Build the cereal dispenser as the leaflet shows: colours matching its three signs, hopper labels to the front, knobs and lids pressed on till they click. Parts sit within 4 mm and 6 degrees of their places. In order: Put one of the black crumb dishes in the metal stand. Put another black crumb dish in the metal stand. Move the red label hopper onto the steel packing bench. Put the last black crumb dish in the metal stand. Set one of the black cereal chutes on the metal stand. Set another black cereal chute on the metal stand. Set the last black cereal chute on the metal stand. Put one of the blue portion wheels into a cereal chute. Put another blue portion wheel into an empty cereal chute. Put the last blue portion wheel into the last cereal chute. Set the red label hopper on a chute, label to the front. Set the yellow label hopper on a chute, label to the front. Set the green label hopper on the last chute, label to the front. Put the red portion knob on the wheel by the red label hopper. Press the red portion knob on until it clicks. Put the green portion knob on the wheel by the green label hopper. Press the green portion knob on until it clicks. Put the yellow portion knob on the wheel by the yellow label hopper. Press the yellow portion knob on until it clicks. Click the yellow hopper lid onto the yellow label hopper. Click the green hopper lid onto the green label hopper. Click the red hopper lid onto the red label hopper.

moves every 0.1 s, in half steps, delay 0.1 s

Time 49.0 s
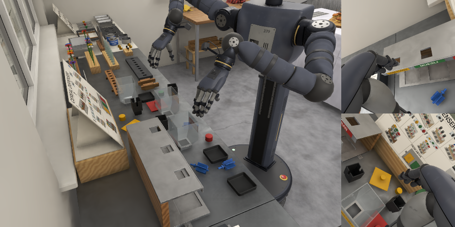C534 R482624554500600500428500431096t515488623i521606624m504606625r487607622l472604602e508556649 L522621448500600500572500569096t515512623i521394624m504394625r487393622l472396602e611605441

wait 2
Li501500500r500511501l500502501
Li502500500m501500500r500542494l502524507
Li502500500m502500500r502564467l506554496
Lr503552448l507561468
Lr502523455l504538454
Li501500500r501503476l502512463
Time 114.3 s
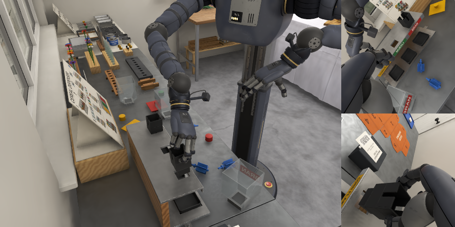C534 R497639405469593480538493408047t515515624i524577625m507577625r490542556l478542551e478577511 L569612443500600500600500497096t515524617i521383617m504382619r488382615l472385594e671554436

hold
R500500500
hold
R500502500t503518498m499491498r500501499
R500506500500498500500
R499510498
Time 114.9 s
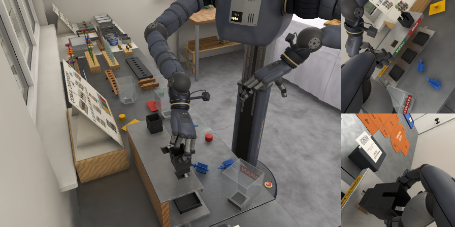C534 R497639405469593480538493408047t516515624i524577625m506577625r490543556l478542551e478577511 L569612443500600500600500497096t515524617i521383617m504382619r488382615l472385594e671554436

R499512498
R499512498t500518497i500491499
R500510500
R498508501501500502500
R495506502502500504500
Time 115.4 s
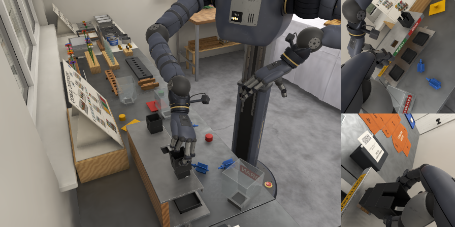C534 R497642405469593480538493408047t516515625i524577625m506577625r490543556l478542551e479578510 L569612443500600500600500497096t515524617i521383617m504382619r488382615l472385594e671554436

R499506503502500505500
R504508500504500509500
R508510499505500511500
R506512499
R504516500502500504500
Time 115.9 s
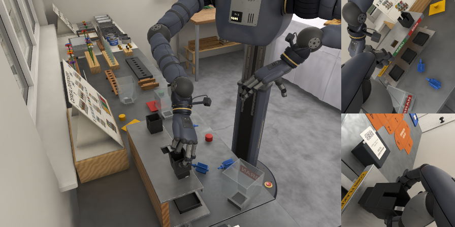C534 R497643405463591482539498408047t514515624i524577625m506577626r490543556l478542551e482578508 L569612443500600500600500497096t515524617i521383617m504382619r488382615l472385594e671554436

R503520501
R498500501500500500500
R499496503t506518497
hold
hold
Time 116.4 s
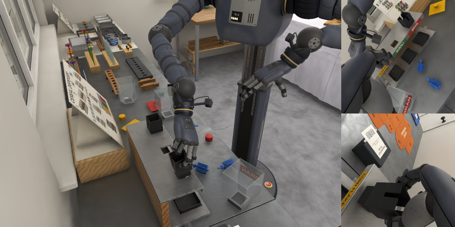C534 R497643404462591482539498408047t515515624i524577626m506577625r490543556l478542551e482578508 L569612443500600500600500497096t515524617i521383617m504382619r488382615l472385594e671554436

hold
hold
R501500502
R501490502502500499500
R499480503500500500500
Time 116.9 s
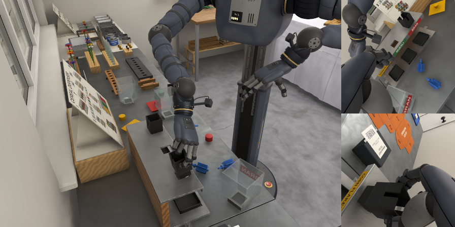C534 R497643405462591483539499408047t516515624i525577626m506577625r490543556l478542551e481578508 L569612443500600500600500497096t515524617i521383617m504382619r488382615l472385594e671554436

R499480503492500506500
R500488504485500511500t500518497
R502494504489500509500
hold
hold
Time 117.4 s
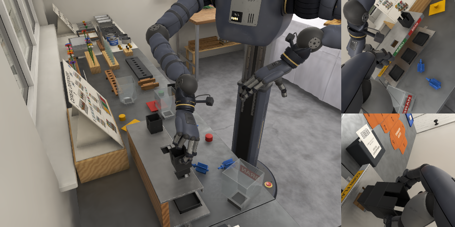C534 R497639405457587476539494408047t516515624i525577626m506577625r490543556l478542551e479579510 L569612443500600500600500497096t515524617i521383617m504382619r488382615l472385594e671554436

hold
hold
hold
R500504500500498500500
R500510500
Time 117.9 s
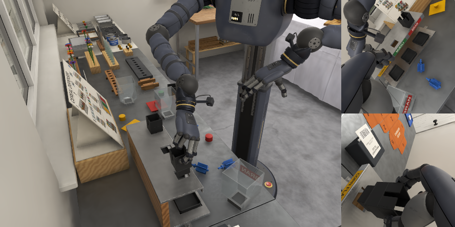C534 R497640405457587476539495408047t516515624i525577626m506577625r490543556l478542551e479579510 L569612443500600500600500497096t515524617i521383617m504382619r488382615l472385594e671554436

R500512500503498501500
R500512500
R500510500
R499508503
R495504502502500504500
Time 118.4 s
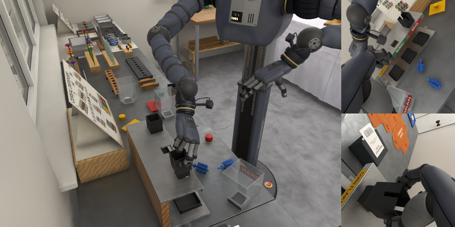C534 R497643405457587477540496409047t516515624i525577626m506577625r490543556l478542551e480580510 L569612443500600500600500497096t515524617i521383617m504382619r488382615l472385594e671554436

R498506501503500507500
R505508498505500511500
R506512499505500511500
R504514500
R503518501
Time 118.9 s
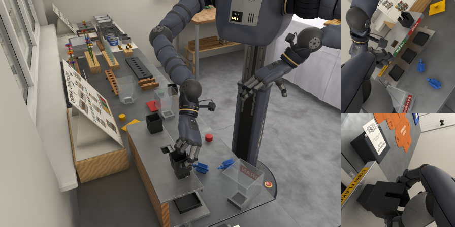C534 R498643404451585479541501409047t513515624i524577625m505577626r490543556l478542551e483580508 L569612443500600500600500497096t515524617i521383617m504382619r488382615l472385594e671554436

R498500501500500500500
R499498503
hold
Ri498490498m501491497
hold
